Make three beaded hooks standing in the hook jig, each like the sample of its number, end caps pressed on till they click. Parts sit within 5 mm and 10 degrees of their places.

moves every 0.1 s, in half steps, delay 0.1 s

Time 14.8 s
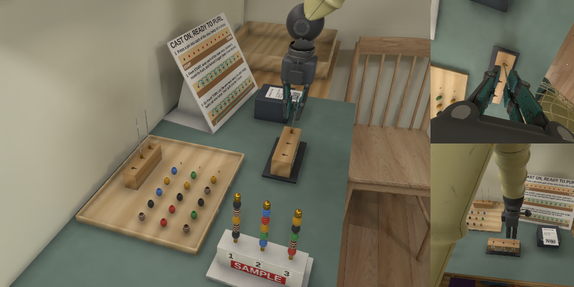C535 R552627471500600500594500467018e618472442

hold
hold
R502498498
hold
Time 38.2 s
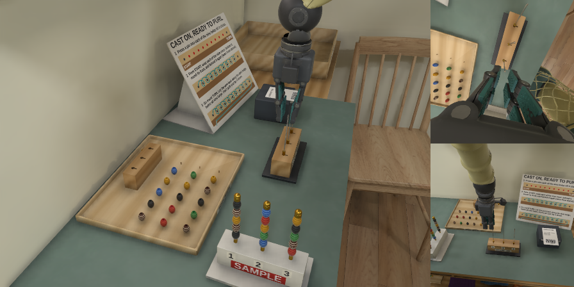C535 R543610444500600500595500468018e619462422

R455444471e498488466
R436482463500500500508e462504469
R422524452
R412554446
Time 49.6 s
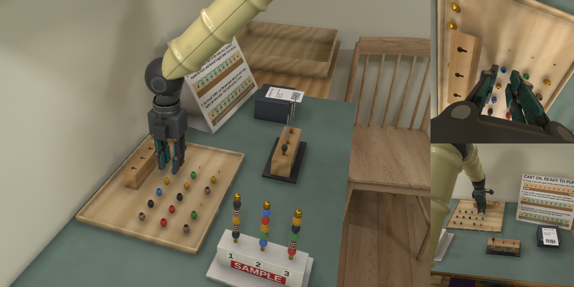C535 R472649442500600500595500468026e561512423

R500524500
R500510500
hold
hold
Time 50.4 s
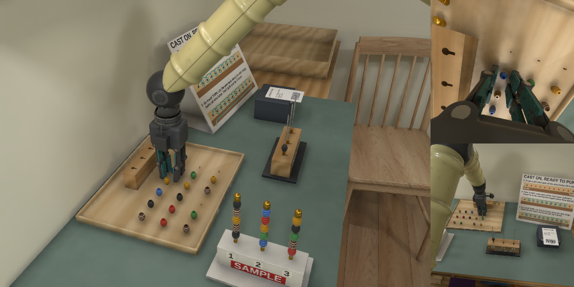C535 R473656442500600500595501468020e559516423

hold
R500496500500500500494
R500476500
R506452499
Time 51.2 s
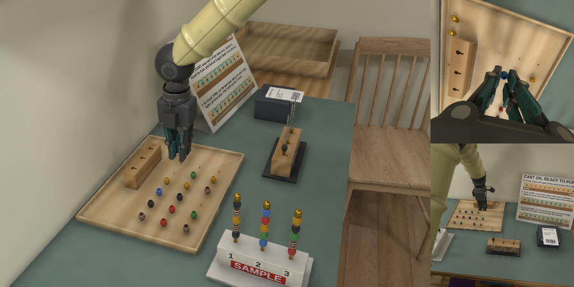C535 R480638443499600501595501468015e567503423

R595404522e590410508
R599408523e594416508
R606418523e598422509
R614430526e601428510
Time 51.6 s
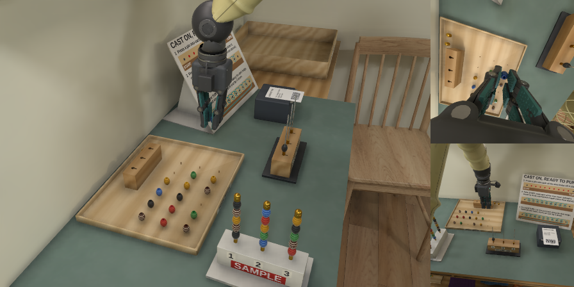C535 R501617448499600501595502468015e587482424

R623448526e601438510
R627462527e599448511
R625478527e593458514
R617492527499500496500e581468513
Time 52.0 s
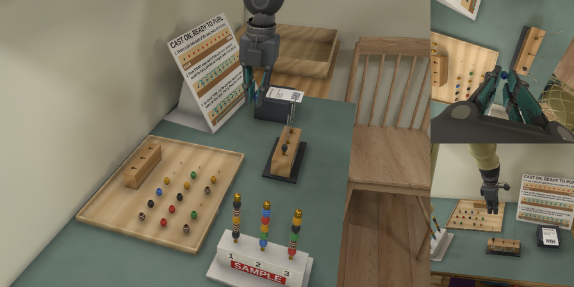C535 R528607454499600501595502468015e610468426

R597502523e562478511
R573508516e545488508
R543516509e518496506
R519520504e499502504
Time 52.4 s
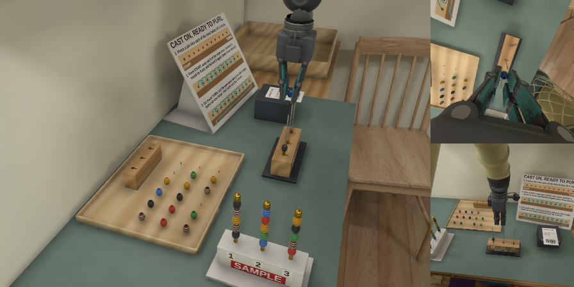C535 R547607459499600500595501468015e625463429

Re492502502
R500504500
hold
hold
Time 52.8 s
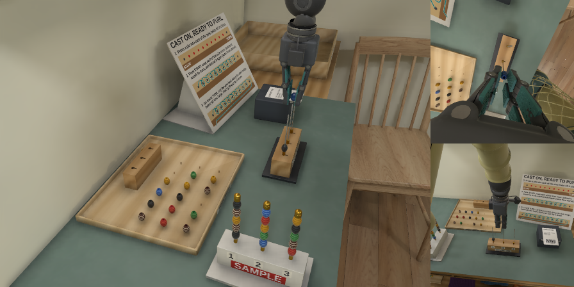C535 R549610459500600500595500468015e624463430

hold
R498502500
R498504498
R498506498
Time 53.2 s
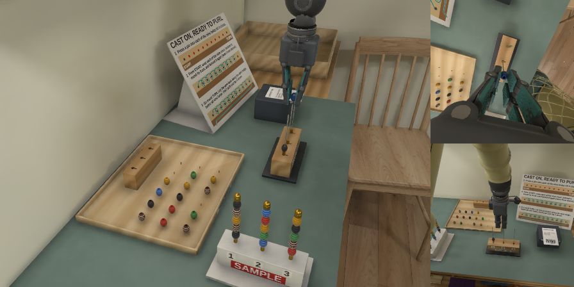C535 R549610459500600500595500468015e624463430

R500508500
R500510500
R500510500
R500510498
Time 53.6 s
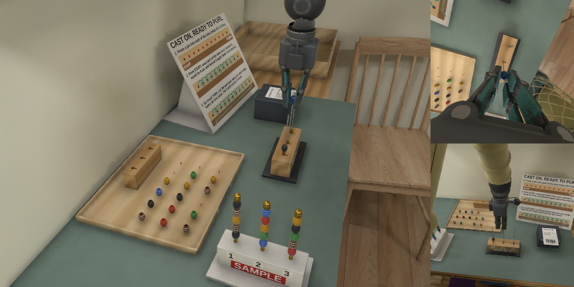C535 R548612459500600500595500468015e623464431

R502508498
hold
R500502500
hold
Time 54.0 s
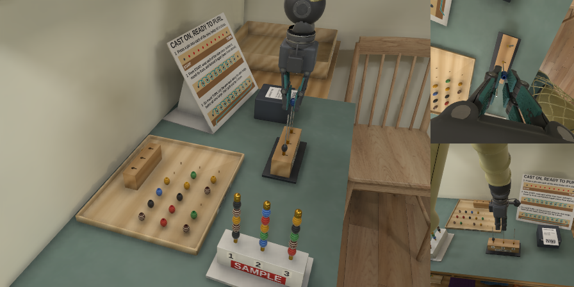C535 R548614459500600500595500468015e622465431

hold
R500520500
R500542500
R500562500
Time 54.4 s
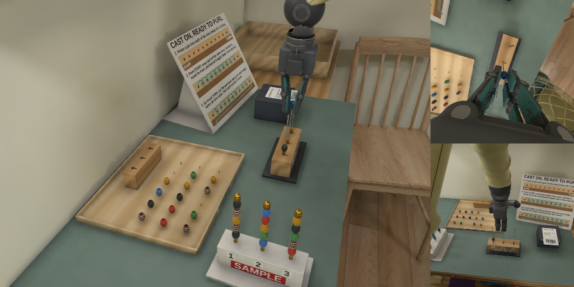C535 R549617459500600500595500468015e621465432

R500570500
R500570498
R500562498
R500546500
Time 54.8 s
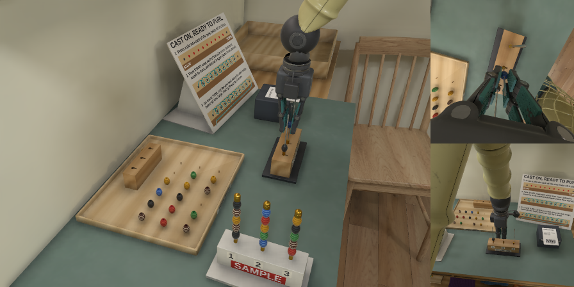C535 R548632459501600500595499468015e611472436

R502530500500500502511
hold
R502502498
hold
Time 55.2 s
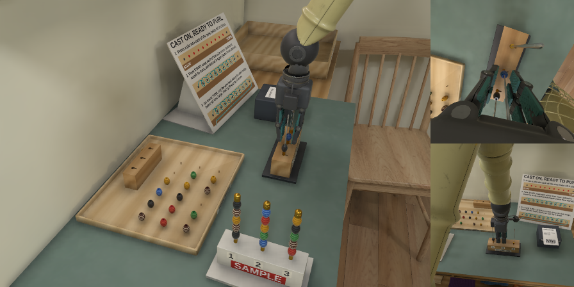C535 R548637459500600500595500468026e606476438

hold
hold
hold
hold
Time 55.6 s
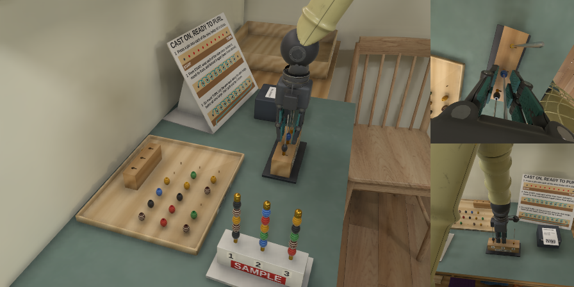C535 R548638459500600500595500468026e606476438

hold
hold
R500478500
R500450500e529474483
R500418498e550460475
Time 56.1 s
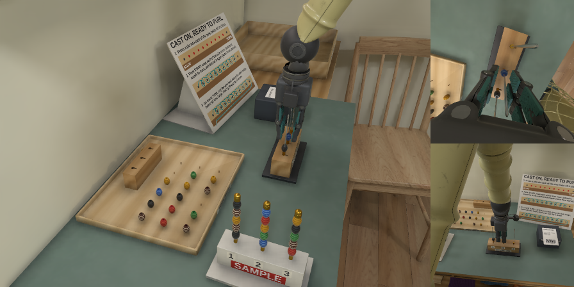C535 R548634459500600500595500468026e607475438

R500396498e567452471
R497384497e575452467
R490384492e566458467
R473406479e538470467
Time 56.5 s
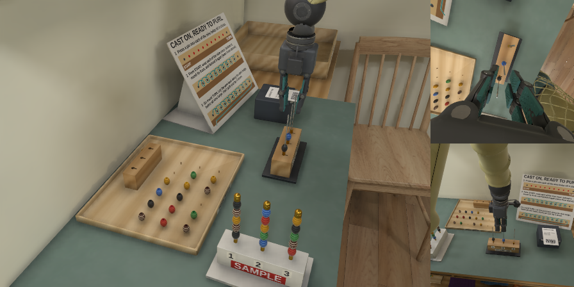C535 R548611459499600501595501468026e621465431

R454438467e501486469
R432482452e459504470
R413516440e424518472
R407544433e406530474
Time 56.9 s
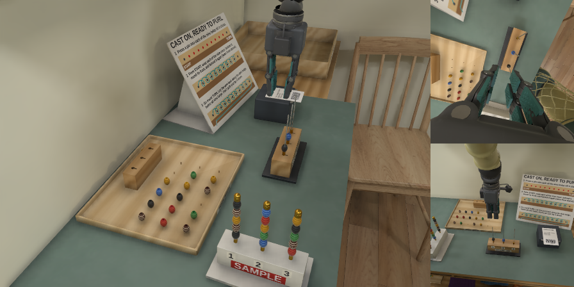C535 R536601450500600501595500468026e623461424

R405556431e400540473
R405560431e399546471
R405562431e401550471
R404562429e405554470
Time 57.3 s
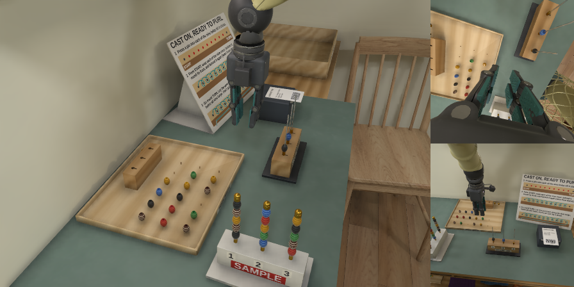C535 R516613435501600501595500468026e601469417

R404562429e409558467
R405562431e412562462
R405560431e416564462
R409558432e422566464
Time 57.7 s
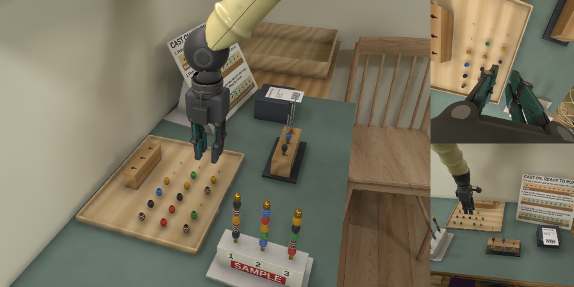C535 R495627420501600501595499468026e581482409

R415556439e431564464
R431550450
R449544462
R470536478
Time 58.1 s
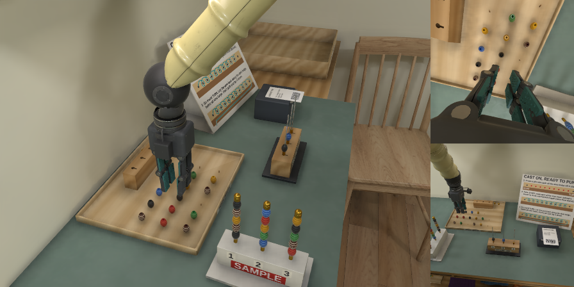C535 R478638408501600500595499468026e565495401

R488526490
R498514498
R500504500
hold
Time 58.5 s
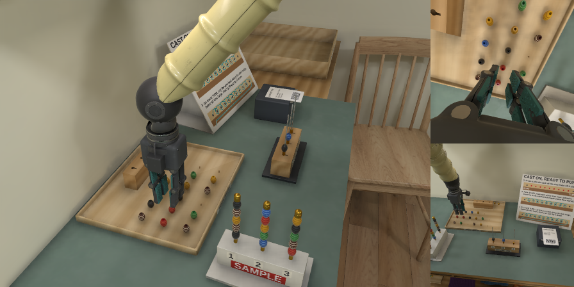C535 R475643406500600500595500468026e561501400

hold
R500516500
R498536500
R496548501
R498548500
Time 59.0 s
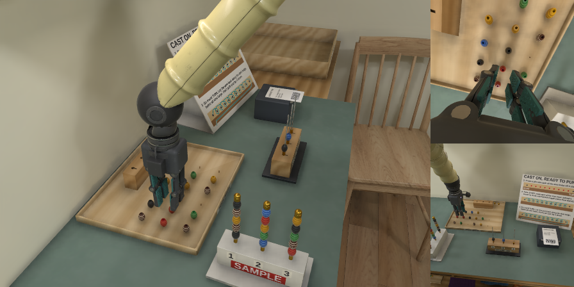C535 R475647406500600500595500468026e559503400

R500536500500498500500
R502522500
R500510500
hold
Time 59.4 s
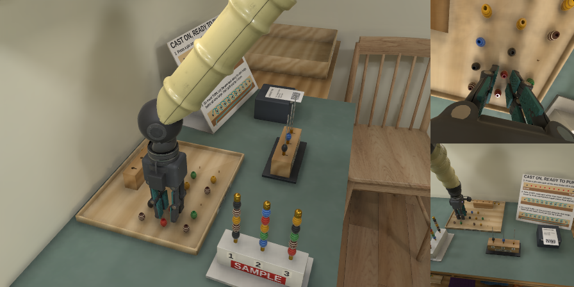C535 R475655406500600500595500468026e556508401

R500500500
hold
R500500500500500500485
hold
hold
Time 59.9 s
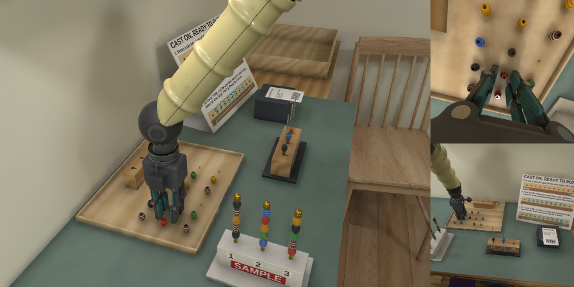C535 R475655406500600500595500468024e556509401

hold
R502496500
R502478500500500500494
R502456502
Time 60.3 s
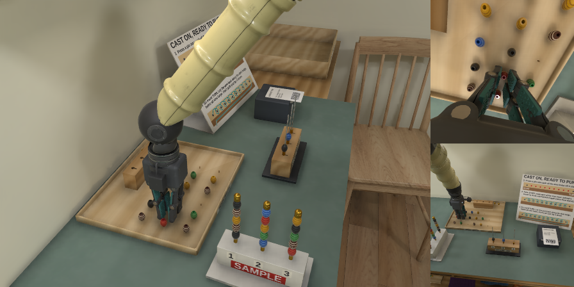C535 R475655406500600500595500468015e556509401

R520436514
R540424530
R558416548e563426523
R573418561
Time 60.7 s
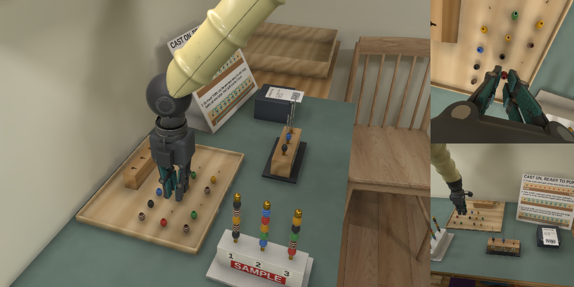C535 R481640411499600500595501468015e563498403

R578420564
R581422568
R581426568
R583430569
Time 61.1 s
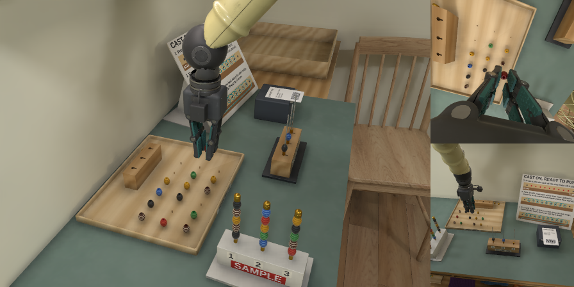C535 R498623425499600500595501468015e581482411

R588438572
R591448576e586456534
R594460579e582462535
R596472581e581470539
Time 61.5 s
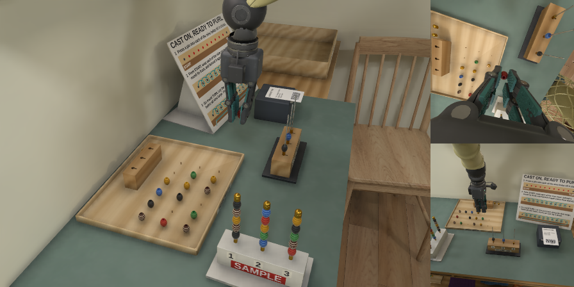C535 R517610442499600500595501469015e600470419

R598484582
R598492582
R594496579
R586498571
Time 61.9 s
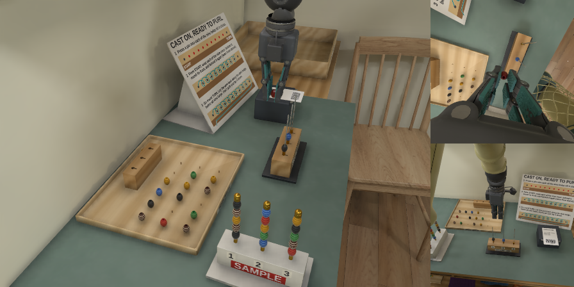C535 R539606459499600500595501469015e618465429

R570502558
R553510543
R530516526
R512518510
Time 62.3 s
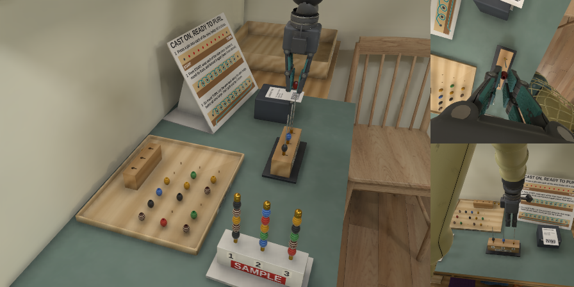C535 R552608471499600500595500468015e630465437

R502512502
hold
hold
R500500500
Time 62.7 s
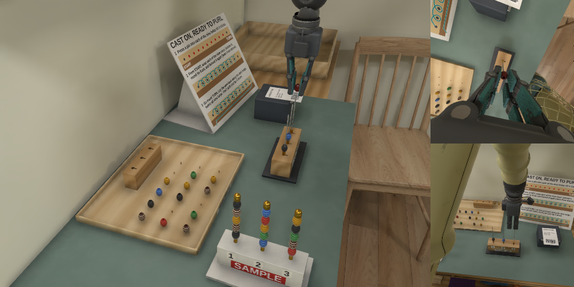C535 R553610472500600500595500469015e630465438

R498502500
R496504501
R498506500
R500508500
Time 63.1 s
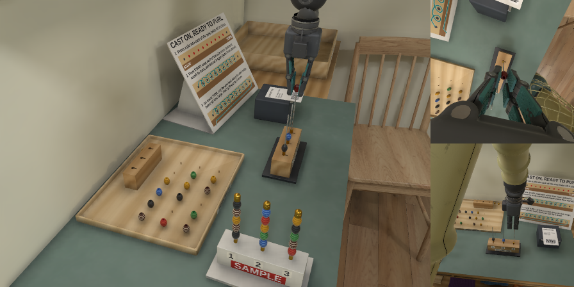C535 R553610472500600500595500468015e629466438

R500508500
R500508498
R500510498
R502510498
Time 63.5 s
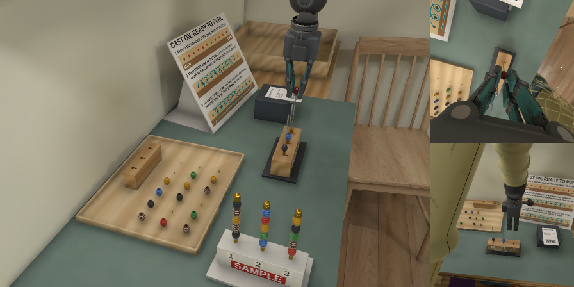C535 R553612472500600500595500468015e628466439

hold
R500500500
hold
hold
R500522500
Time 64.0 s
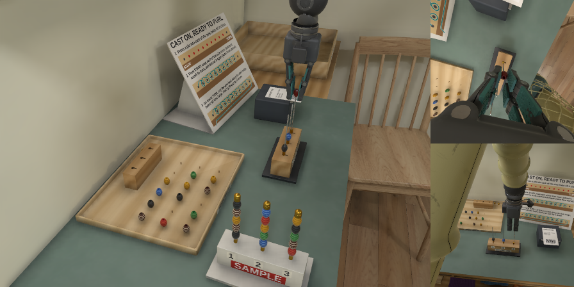C535 R553613472500600500595500468015e627467439

R500544500e467516507
R500562500
R498570498
R500570498
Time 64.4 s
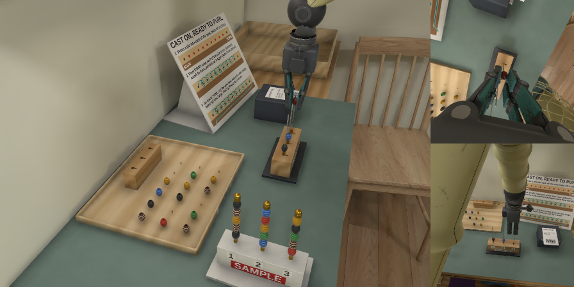C535 R553622472500600500595500468015e621470441

R502564500
R502546500
R500528500500502500511
R500512498
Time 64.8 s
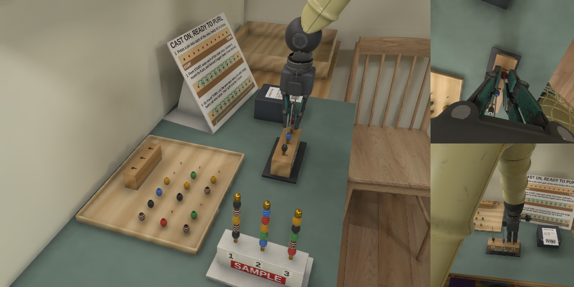C535 R553636472500600500595500468015e613477446

hold
hold
hold
hold
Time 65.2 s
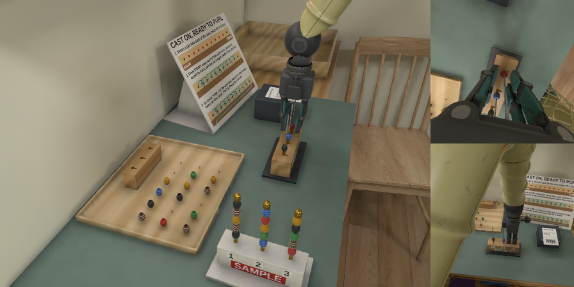C535 R553638472500600500595500468026e612478446

R500476500
R500450500
R502416498
R500392498
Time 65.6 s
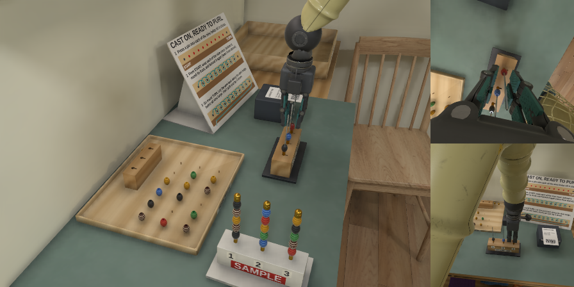C535 R553632472500600500595500468026e615475444

R495380495
R490386490e558456456
R474412477e527468457
R456446461
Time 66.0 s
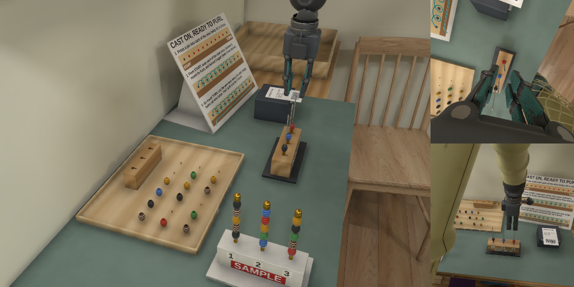C535 R552608471500600500595500468026e630465436

R435492447
R420530434
R414554425
R413564423
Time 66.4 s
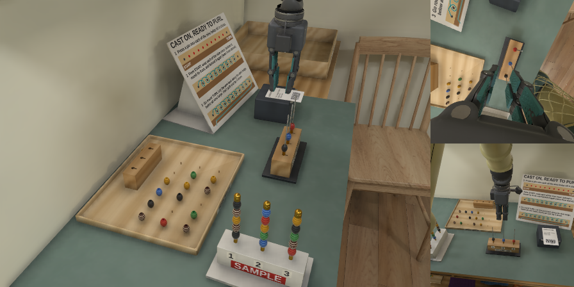C535 R539604460501600500595500468026e621464429

R413570423
R414570425e400544465
R414570425
R413570423
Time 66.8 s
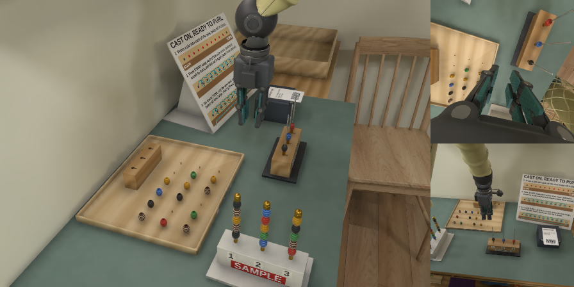C535 R520619444501600500595499468026e599473422

R415568425
R421564432
R436556445
R452548458
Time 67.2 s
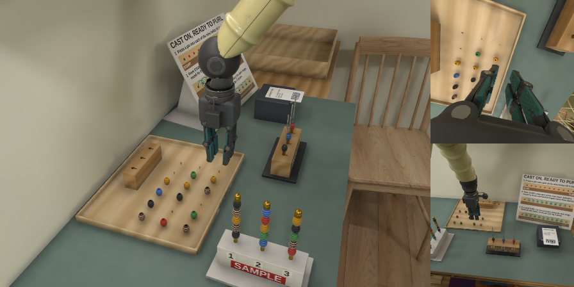C535 R502633428501600500595499468026e579485414

R474538477
R490528490
R498514498
R500504500
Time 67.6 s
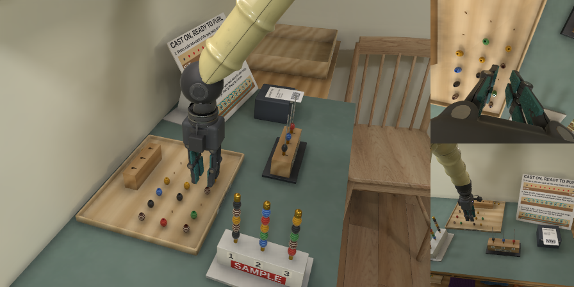C535 R495642421501600500595499468026e571492411

hold
hold
R500518500
R500536500
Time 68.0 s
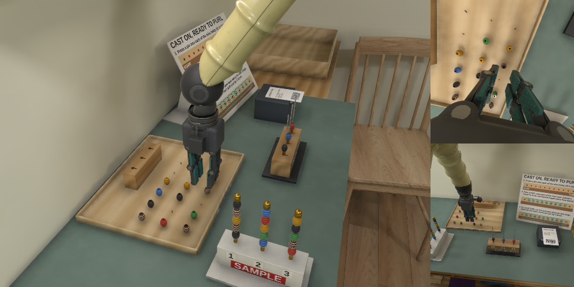C535 R495643421500600500595500468026e571492412

R498546500
R498546500e476528495
R500538498
R500524498
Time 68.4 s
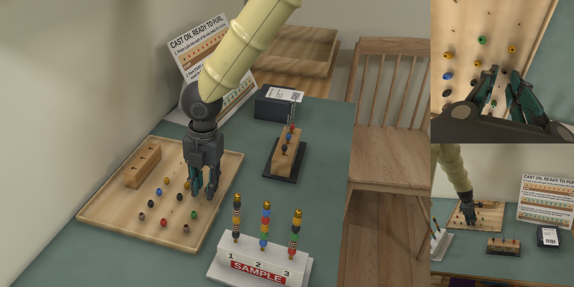C535 R494653421501600500595499468026e566498412

hold
R502502500
hold
hold
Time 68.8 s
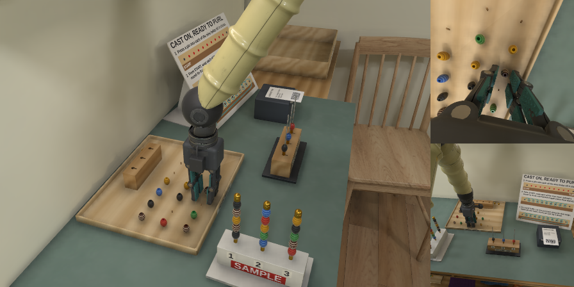C535 R495655421500600500595500468026e565500412

R500500500500500500485
hold
hold
hold
R500496500
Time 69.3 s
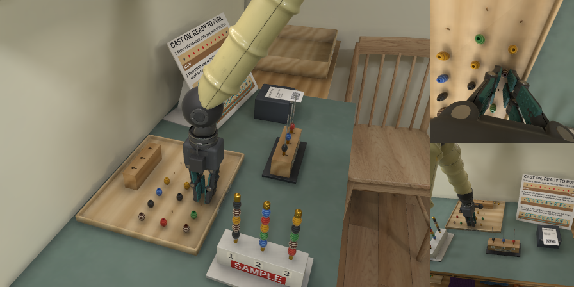C535 R494655421500600500595500468015e565500412

R500478500500500502494
R504458501
R525436509
R546422521
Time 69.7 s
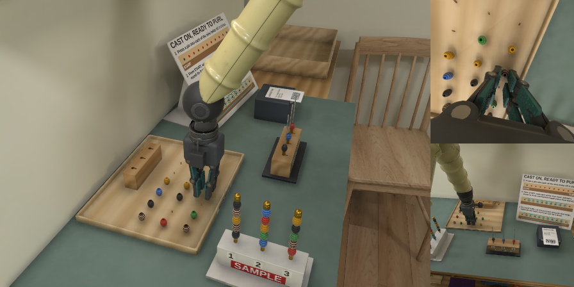C535 R495651422499600500595501468015e567497411

R569418532500500498500
R587420540
R594424544
R596426544
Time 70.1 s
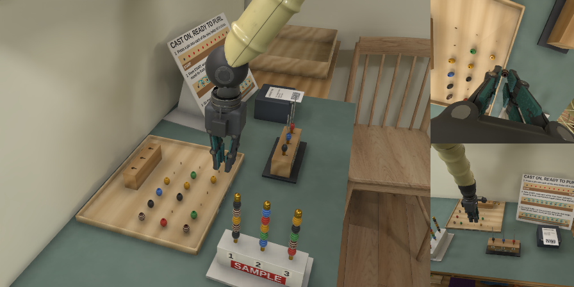C535 R509633428499600500595501468015e583481415

R596426544
R594428544e599442513
R585436540e590452508
R571446533e579462507
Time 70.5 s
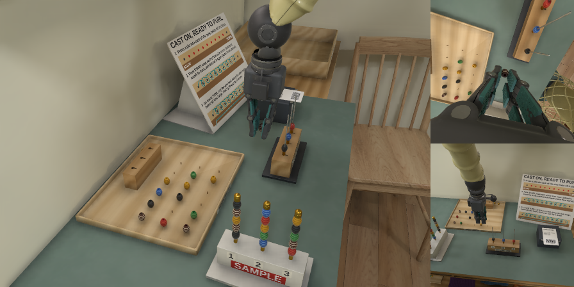C535 R530617438499600500595501468015e606467420

R555462527e561474505
R541478519e542484505
R525498511e517494504
R512512506e498502502
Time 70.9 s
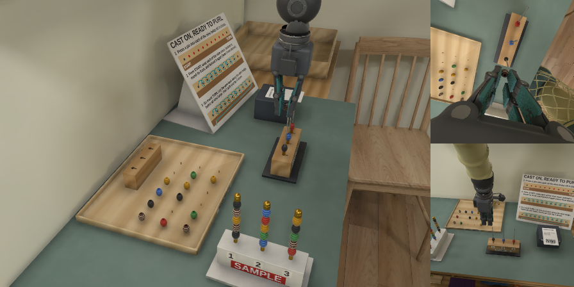C535 R543608444499600500595501468015e620461421

Re492504502
hold
hold
hold
